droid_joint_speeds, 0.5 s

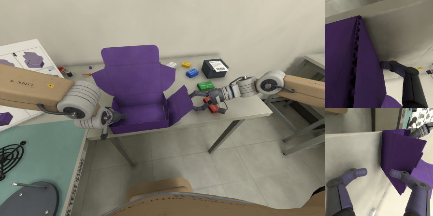R joints 74 60 -86 94 -32 31 49, 448 -194 854, 18 85 -49, 1 50 87, 48, tips 0 -33 131, 0 31 131. L joints 104 14 -121 114 -66 -37 89, 468 158 810, 61 1 -80, 14 98 12, 6, tips 0 9 129, 0 -14 130. Torso joints 410. Base. Head -9 50. Camera 105 -14 1274, 63 -9 -77, -15 -99 0

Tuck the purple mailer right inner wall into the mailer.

[-0.04, -0.38, 0.17, 0.21, 0.06, -0.46, 0.33, 0.63, 0.000, 0.002, 0.000, 0.000, 0.000, 0.000, 0.00, 0.00, 0.00, 0.00, 0.00, 0.00, 0.00, 1.00, 0.000, 0.000, 0.000, 0.000, 0.000, 0.000, 0.000, 0.000, 0.000, 0.000, 0.00, 0.00]
